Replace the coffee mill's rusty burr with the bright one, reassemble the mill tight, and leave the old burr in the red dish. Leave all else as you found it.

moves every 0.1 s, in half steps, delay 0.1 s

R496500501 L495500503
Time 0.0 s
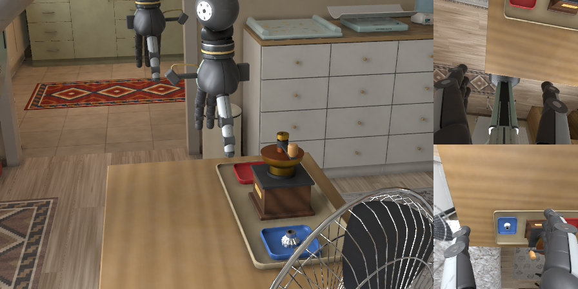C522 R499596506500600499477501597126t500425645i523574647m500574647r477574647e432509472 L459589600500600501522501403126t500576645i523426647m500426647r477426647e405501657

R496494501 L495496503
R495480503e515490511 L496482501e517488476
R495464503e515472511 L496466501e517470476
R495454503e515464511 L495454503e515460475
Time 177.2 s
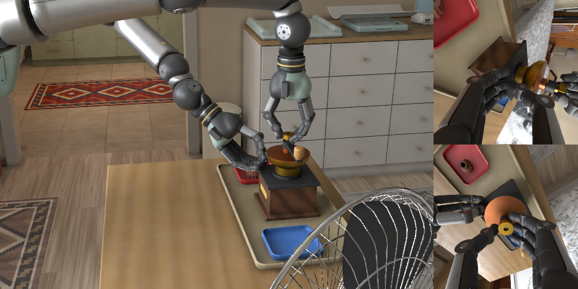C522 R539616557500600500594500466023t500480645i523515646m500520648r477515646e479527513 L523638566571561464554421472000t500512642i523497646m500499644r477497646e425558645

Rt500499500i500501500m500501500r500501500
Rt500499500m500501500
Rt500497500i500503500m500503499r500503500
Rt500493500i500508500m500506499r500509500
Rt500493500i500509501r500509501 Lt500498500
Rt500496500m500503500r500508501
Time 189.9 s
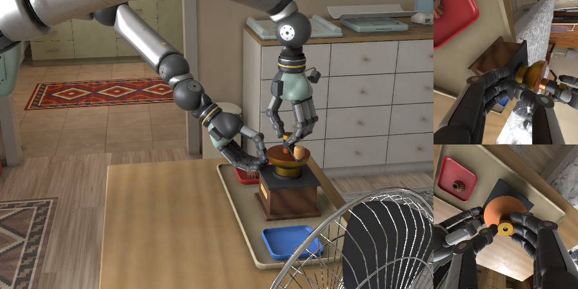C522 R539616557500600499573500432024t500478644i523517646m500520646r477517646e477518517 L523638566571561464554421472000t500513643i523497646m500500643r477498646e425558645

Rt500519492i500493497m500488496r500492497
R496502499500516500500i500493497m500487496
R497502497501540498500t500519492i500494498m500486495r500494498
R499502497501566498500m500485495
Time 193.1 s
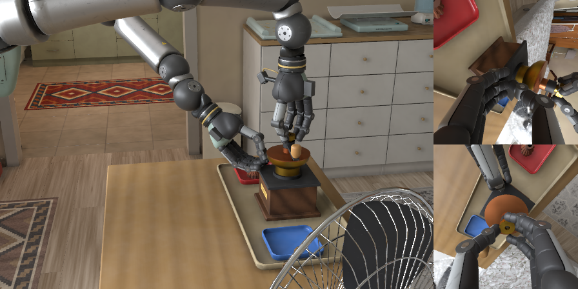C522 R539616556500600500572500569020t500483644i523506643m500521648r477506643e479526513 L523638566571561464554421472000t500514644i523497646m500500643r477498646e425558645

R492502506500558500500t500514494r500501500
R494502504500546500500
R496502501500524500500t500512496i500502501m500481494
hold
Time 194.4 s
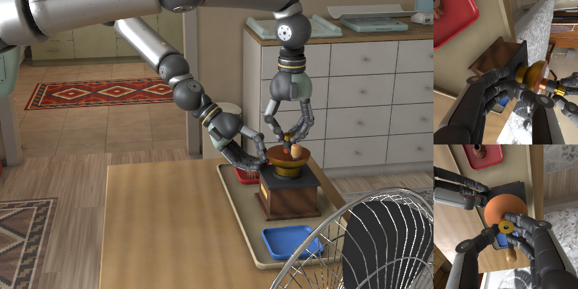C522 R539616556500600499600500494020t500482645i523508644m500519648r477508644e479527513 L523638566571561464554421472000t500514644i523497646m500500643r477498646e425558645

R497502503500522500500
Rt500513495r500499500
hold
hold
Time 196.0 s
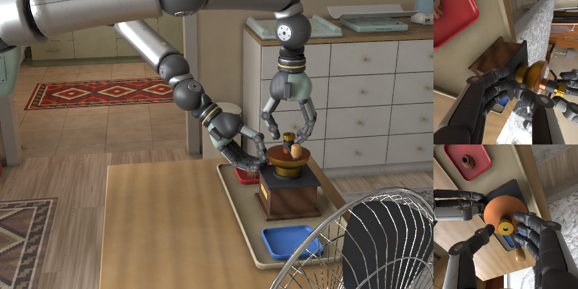C522 R539616556500600500597500474040t500470645i523524646m500528647r477524646e479528513 L523638566571561464554421472000t500514644i523497646m500500643r477498646e425558645

R494496500t500498500i500505500m500503500r500505500
R494486500t500494500i500508500m500506500r500507500
R492470499t500491500i500510500m500509500r500510500e497484522 L494512504
R487450500t500492500i500508500e494468519 L495500503
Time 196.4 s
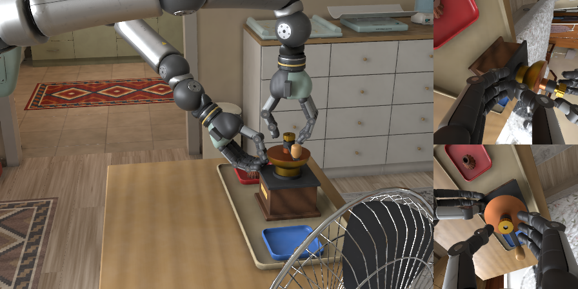C522 R539615556500600500597500474044t500468645i523530646m500530647r477530647e479528513 L523638566571561464554421472000t500514644i523497646m500500643r477498646e425558645

R477430499e489454509 L485488506m500490503
R460424495e485450493 L466482508
R449424495e484454486 L439480511t500500501i500498500m500494501r500497500
R447432495e482458490 L411488514t500511502i500486501m500487502r500486501
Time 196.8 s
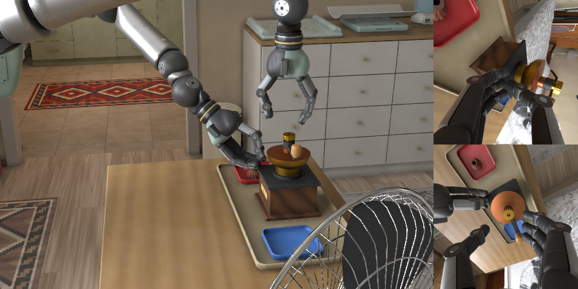C522 R536601556500600500597500474058t500461645i523537646m500537647r477537647e476516510 L520636567570562464555421472002t500511643i523497646m500491646r477498646e424555648

R455450495e487470496 L397498518t500523502i500474501m500477501r500474501
R471470499e492486504 L403502518t500525501i500478500m500476500r500478500
R484486499e500498513 L423502514i500481499m500484499r500481499
Re504506518 L446504509t500510499
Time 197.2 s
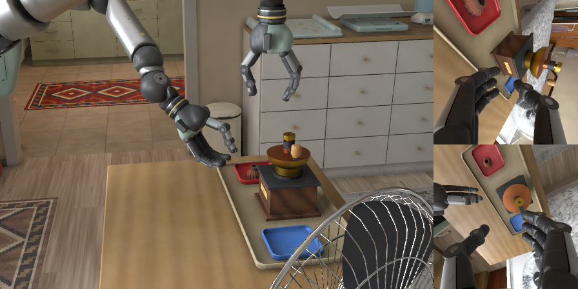C522 R527589554500600500597499474059t500461645i523537646m500537647r477537647e471506504 L500634570571561464555421472037t500527645i523478647m500472648r477478647e420552660

R496502501500500500500 L471502505t500504500i500493500m500498500r500493500
Lt500501500
L493500502t500499500m500501500
hold
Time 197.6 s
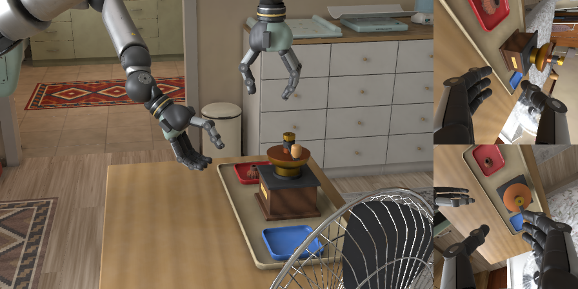C522 R527589554500600500597500474059t500461645i523537646m500537647r477537647e471505504 L493635571570561464555421472054t500537645i523467647m500465647r477467646e418552664

hold
Lm500501500
R493502502 Lt500499500m500501500
R491500503
hold
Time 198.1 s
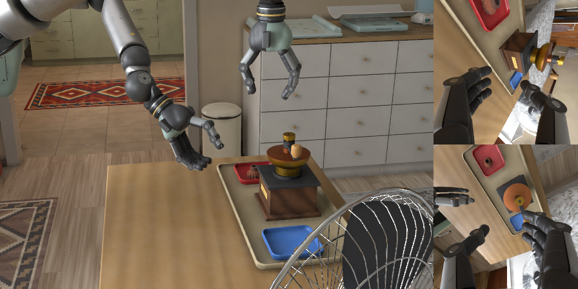C522 R527589554500600500597500474059t500461645i523537646m500537647r477537647e471505504 L493635571570562464555421472052t500536645i523467647m500466647r477467647e418552664

hold
R493500502
hold
hold
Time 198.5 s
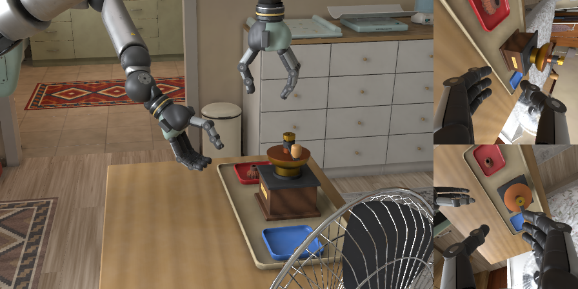C522 R526589555500600500597500474059t500461645i523537646m500537647r477537647e471505504 L493635571570562464555421472051t500535645i523467647m500466647r477467647e418552664

hold
L497500501
hold
hold
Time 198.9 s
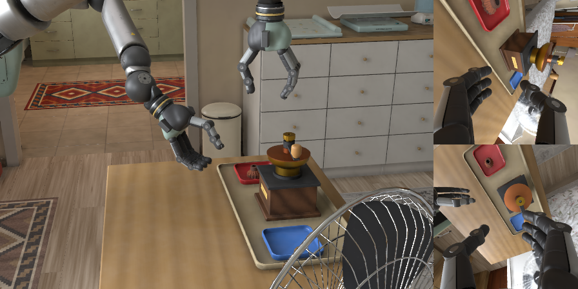C522 R526588555500600500597500474059t500461645i523537646m500537647r477537647e471505504 L493635571570562464555421472051t500535645i523467647m500466647r477467647e418552664

hold
hold
hold
hold
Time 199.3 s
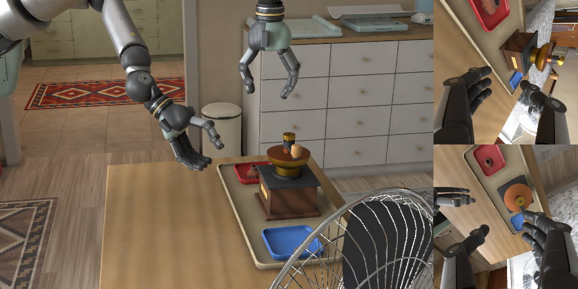C522 R526588555500600500597500474059t500461645i523537646m500537647r477537647e471505504 L493635571570562464555421472051t500535645i523467647m500466647r477467647e418552664

done
